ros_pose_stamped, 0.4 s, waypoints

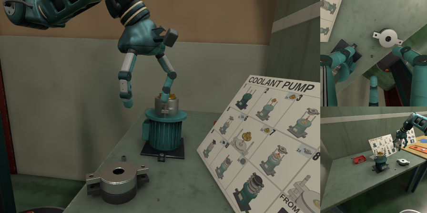R 532 -177 212, 0 1 -100, -98 -18 0, 89, tips 0 -53 153, 46 26 152, -46 26 153. Base. Camera 580 -582 287, -1 97 -23, 100 2 5
pose: {position: {x: 0.5321, y: -0.1768, z: 0.2121}, orientation: {x: -0.767, y: 0.641, z: 0.002, w: 0.003}}
gripper: {position: 0.0894}
thumb: {thumb_x: 0.0000, thumb_y: -0.0535, thumb_z: 0.1527}
index: {index_x: 0.0457, index_y: 0.0264, index_z: 0.1524}
middle: {middle_x: -0.0456, middle_y: 0.0264, middle_z: 0.1527}
base: {forward: 0.0000, left: 0.0000, turn_left: 0.000}

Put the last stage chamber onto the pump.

pose: {position: {x: 0.4939, y: -0.2287, z: 0.0773}, orientation: {x: -0.669, y: 0.743, z: 0.002, w: 0.001}}
gripper: {position: 0.0899}
thumb: {thumb_x: 0.0000, thumb_y: -0.0538, thumb_z: 0.1528}
index: {index_x: 0.0458, index_y: 0.0269, index_z: 0.1525}
middle: {middle_x: -0.0457, middle_y: 0.0269, middle_z: 0.1527}
